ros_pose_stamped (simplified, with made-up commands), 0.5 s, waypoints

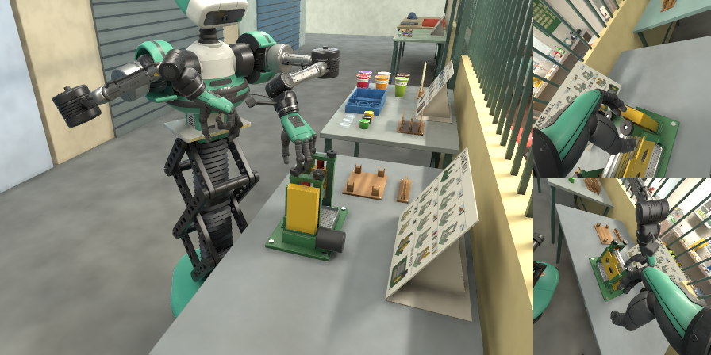R 415 -223 333, -1 0 -100, 35 94 0, 42, tips 15 18 124, 24 76 126, 6 76 125, -10 41 66, -21 39 59. L 534 -62 245, 0 0 -100, -99 15 0, 53, tips 16 -9 125, 24 -77 125, 7 -77 126, -10 -40 66, -21 -39 60. Base. Camera 1272 -757 706, -70 56 -44, 63 78 -1
right_pose: {position: {x: 0.4151, y: -0.2233, z: 0.3330}, orientation: {x: -0.178, y: -0.984, z: 0.002, w: 0.005}}
right_gripper: {position: 0.0422}
right_thumb: {thumb_x: 0.0146, thumb_y: 0.0183, thumb_z: 0.1239}
right_index: {index_x: 0.0239, index_y: 0.0757, index_z: 0.1257}
right_middle: {middle_x: 0.0059, middle_y: 0.0755, middle_z: 0.1253}
right_ring: {ring_x: -0.0095, ring_y: 0.0406, ring_z: 0.0661}
right_little: {little_x: -0.0215, little_y: 0.0389, little_z: 0.0592}
left_pose: {position: {x: 0.5337, y: -0.0620, z: 0.2451}, orientation: {x: 0.653, y: -0.757, z: -0.001, w: 0.002}}
left_gripper: {position: 0.0528}
left_thumb: {thumb_x: 0.0155, thumb_y: -0.0094, thumb_z: 0.1246}
left_index: {index_x: 0.0238, index_y: -0.0773, index_z: 0.1253}
left_middle: {middle_x: 0.0066, middle_y: -0.0770, middle_z: 0.1257}
left_ring: {ring_x: -0.0099, ring_y: -0.0401, ring_z: 0.0657}
left_little: {little_x: -0.0210, little_y: -0.0393, little_z: 0.0596}
base: {forward: 0.0000, left: 0.0000, turn_left: 0.000}

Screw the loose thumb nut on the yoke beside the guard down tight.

right_pose: {position: {x: 0.4154, y: -0.2232, z: 0.3327}, orientation: {x: -0.178, y: -0.984, z: 0.002, w: 0.005}}
right_gripper: {position: 0.0426}
right_thumb: {thumb_x: 0.0147, thumb_y: 0.0181, thumb_z: 0.1239}
right_index: {index_x: 0.0239, index_y: 0.0756, index_z: 0.1257}
right_ring: {ring_x: -0.0096, ring_y: 0.0406, ring_z: 0.0663}
right_little: {little_x: -0.0213, little_y: 0.0389, little_z: 0.0593}
left_pose: {position: {x: 0.5316, y: -0.0538, z: 0.2429}, orientation: {x: 0.906, y: -0.424, z: -0.001, w: -0.004}}
left_gripper: {position: 0.0391}
left_thumb: {thumb_x: 0.0157, thumb_y: -0.0215, thumb_z: 0.1241}
left_index: {index_x: 0.0238, index_y: -0.0728, index_z: 0.1253}
left_middle: {middle_x: 0.0066, middle_y: -0.0728, middle_z: 0.1246}
left_ring: {ring_x: -0.0098, ring_y: -0.0404, ring_z: 0.0649}
left_little: {little_x: -0.0213, little_y: -0.0393, little_z: 0.0585}
base: {forward: -0.0002, left: 0.0000, turn_left: 0.000}
